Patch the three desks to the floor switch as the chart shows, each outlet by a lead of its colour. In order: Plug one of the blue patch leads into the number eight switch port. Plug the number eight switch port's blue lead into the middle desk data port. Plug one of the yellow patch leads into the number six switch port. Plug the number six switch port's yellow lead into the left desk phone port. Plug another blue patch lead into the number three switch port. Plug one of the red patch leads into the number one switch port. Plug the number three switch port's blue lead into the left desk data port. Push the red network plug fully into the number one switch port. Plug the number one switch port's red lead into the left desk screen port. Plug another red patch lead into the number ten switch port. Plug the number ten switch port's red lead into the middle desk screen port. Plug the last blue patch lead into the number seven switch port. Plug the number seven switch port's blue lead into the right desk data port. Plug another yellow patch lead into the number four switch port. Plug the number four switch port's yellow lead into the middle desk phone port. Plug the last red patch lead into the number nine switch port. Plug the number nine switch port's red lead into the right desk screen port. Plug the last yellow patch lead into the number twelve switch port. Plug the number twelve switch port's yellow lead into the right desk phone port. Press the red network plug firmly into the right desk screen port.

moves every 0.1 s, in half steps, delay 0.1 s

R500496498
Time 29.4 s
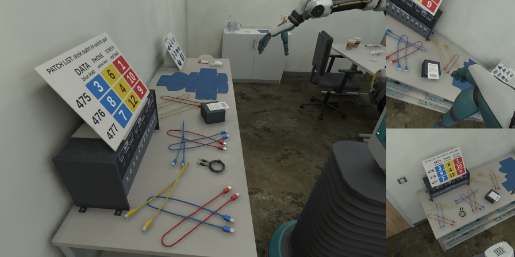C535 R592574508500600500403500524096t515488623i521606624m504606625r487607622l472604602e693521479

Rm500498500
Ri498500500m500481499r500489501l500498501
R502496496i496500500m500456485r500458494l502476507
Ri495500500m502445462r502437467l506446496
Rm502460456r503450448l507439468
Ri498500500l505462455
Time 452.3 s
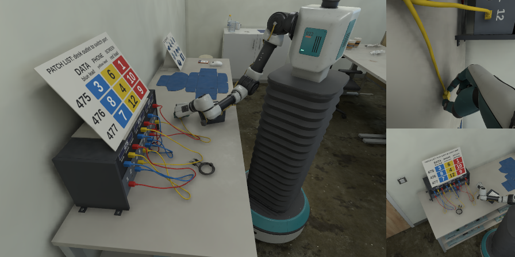C535 R479667514480570569404500472008t515530624i515563625m506543574r490540566l479539560e576626534

Rt500504500i500495500
Rt500505500i501493500
hold
Rt501504499i501494498m500500499
R502496500t501512496i502487495m500500497r500500498l500500498
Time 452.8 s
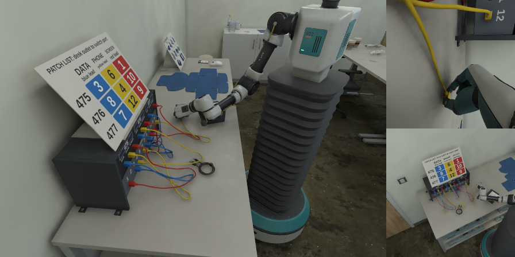C535 R479667514480570569404499472003t515534625i515559627m506543575r490540566l479539560e576626534

R502490500t503520492i504479491r500500497l501500497
R502476500t503520492i504480491m500500497r500500497
R502458500t501513495i502487495m500500497r500500497l501501497
R502434494500494500500t501510497i500490496m500500497r500500497
R504412484500484498500m500500497l500500498
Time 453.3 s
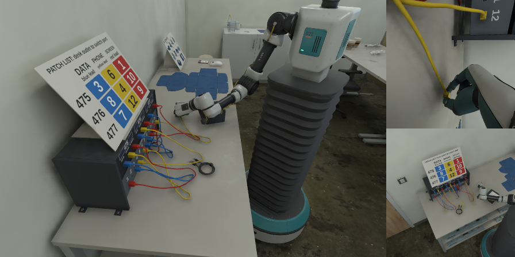C535 R479664514480570569404499472001t515535624i518558626m506543570r490540562l479540556e576626535

R509400474500472500500t502510497m500500497r500501497l500500498
R511402468500466500500m500500497l500500498
R511410464500462500500t502512496i502489496m500500497r500501497l500501498
R509420460502462500500t502511497i502490497m500500497l500501498
R507428458502462500500r500501498
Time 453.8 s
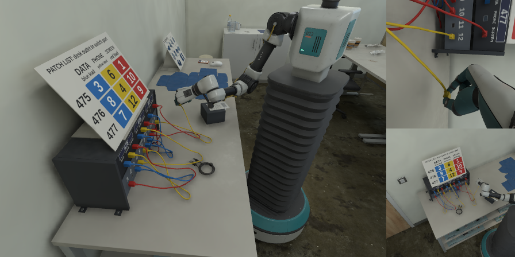C535 R480641507464570562413500450002t515534624i516558625m507544566r490541558l478540553e576626539

R505434454500462500500t502510497m500501498l500501499
R503440452500462500500
R499448448500462500500i501489496m500501499r499502499l500501499
R495458444500460500500
R493466442500460500500
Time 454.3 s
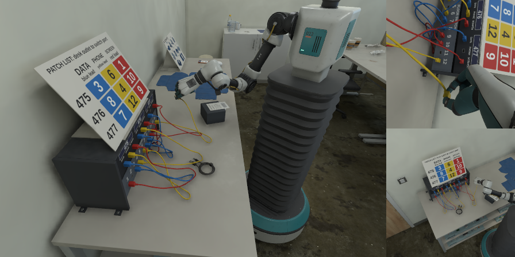C535 R480625495446570547435500424002t515535624i516559626m507545563r490542556l478542551e573625538

R491472438498462500500t502513496i502487496
R489476436498462500500t502515495i503485495
R487482434498462500500t502518494i503483493
R485488436500462500500t502520493i503481492
R475498433500462500500t503522491i503479490
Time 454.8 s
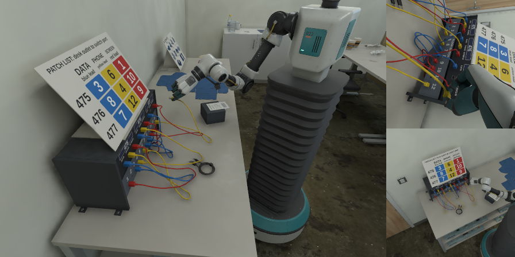C535 R477619478433570526464500407002t515535624i516558626m507545563r490543556l478542551e567623533

R461510431500462500500t503523491i504478490
R451520441498470500500
R447524461498480500500t506522491i497478489
R454522483t509522491
R466514497
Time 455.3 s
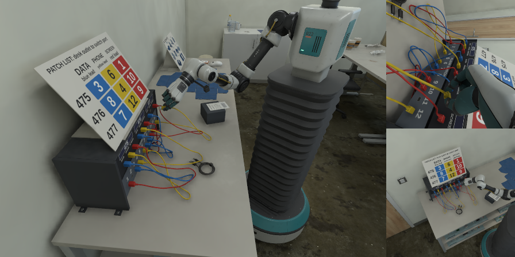C535 R466623462429570506492500400000t511536624i519557625m507545563r490543556l478542551e559618526

R482506502t509519493i501481492
Rt507512496i500489496
R502498500t504511497i500491497
Rt500511496i501492497
Rt499510497i501491497
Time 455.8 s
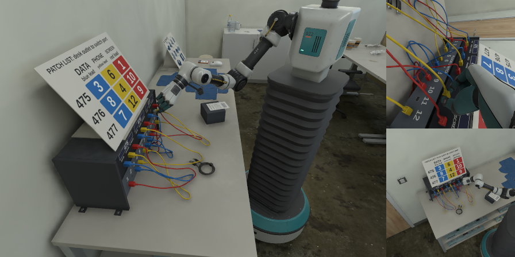C535 R461625462429570505493500400002t519534624i516558625m507545563r490543556l478542551e556616526

hold
hold
R494492504508492498500
R486490508516482494500
R484490506518476492500t499511496i502488496
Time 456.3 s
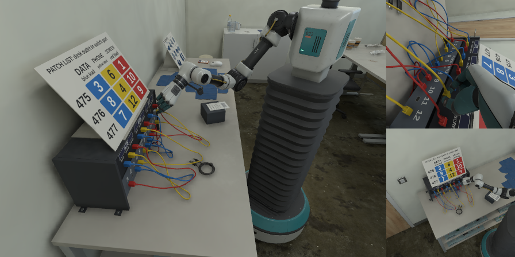C535 R460625462429570505494502400002t518535624i516559625m507545563r490543556l478542551e556615525

R490496502516478492500t499510497i502489497
R492498498512486496500
R494498496
R496498498
Rt499512496i502487495
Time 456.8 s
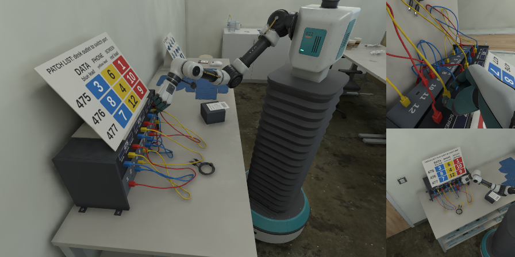C535 R457625462431573504509514401002t518535624i516559626m507545563r490543556l478542551e549610523

R496496502t498515495i502485494
R494496502t499517494i503482493
Rt499519493i503480492
Rt499521492i504478491
Rt499522491i505477490
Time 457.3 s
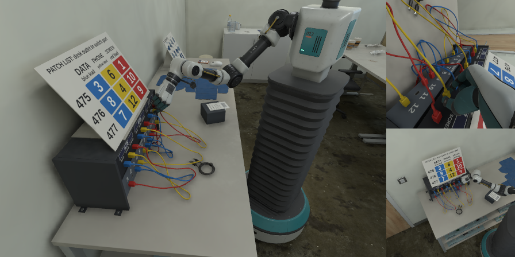C535 R456625462432573503509513401001t518535624i516558625m507545563r490543556l478542551e549609523

hold
Rt498522491
R496498502500500500500t500530486i507469484
R488498502500498500500t500532484i507467481
R480498504500496500500i507466481
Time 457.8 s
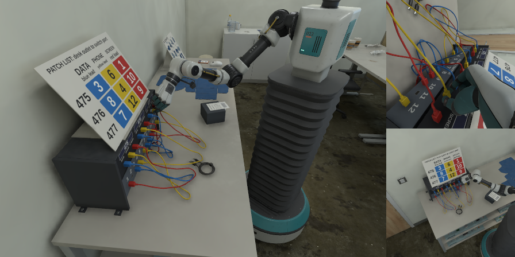C535 R456625462432573503510513401001t518536624i516558625m507545563r490543556l478542551e548609523

R476498503
R474500505500498502500
R472502505500498502500
R474502505
R476502505t500531484
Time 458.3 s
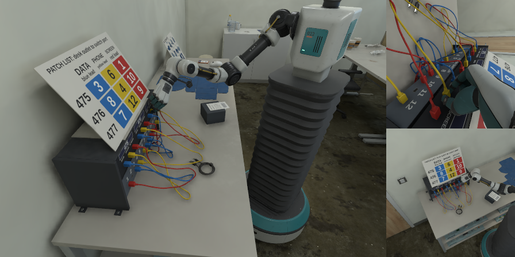C535 R453625463432574500513513402000t520537623i516558625m507545563r490543556l478542551e546606523

R474502503
R476500503
R482500502
R488502502
R492502500500504504500
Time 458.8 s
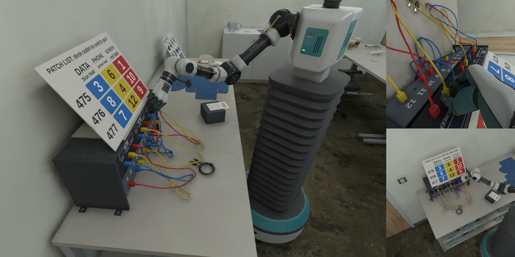C535 R452625463433574500514513402000t523538623i516559625m507545563r490543556l478542551e545605522

hold
hold
R496498500t498523490i505473487
R502498500500502500500t499508497i501490497
R512498498494510504500t500499500i500501500
